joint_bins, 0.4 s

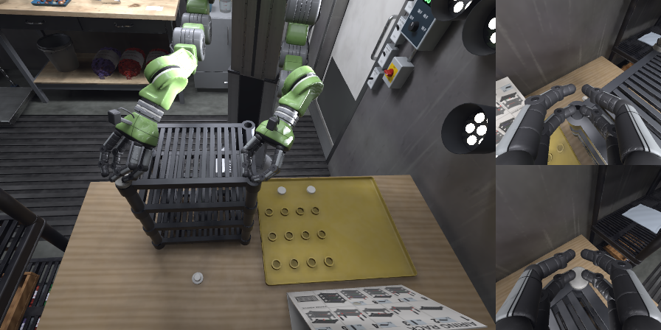R joints -18 53 33 24 131 74 -78, 855 -63 454, 79 -19 -58, -24 -97 -1, 7, tips 18 -12 147, 18 12 147, -18 12 146, -18 -12 146. L joints 11 14 57 60 51 -96 98, 735 232 439, 78 -22 -58, -27 -96 0, 8, tips 18 12 147, 18 -12 146, -18 -11 146, -18 10 145. Torso joints 835. Base. Camera 1095 300 947, -60 -14 -79, -31 95 7

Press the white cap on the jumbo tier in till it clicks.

128 136 117 124 129 120 133 15 128 128 128 128 128 128 128 128 128 128 128 128 128 133 130 126 131 121 133 17 128 128 128 128 128 128 128 127 129 128 127 128 125 128 128 128
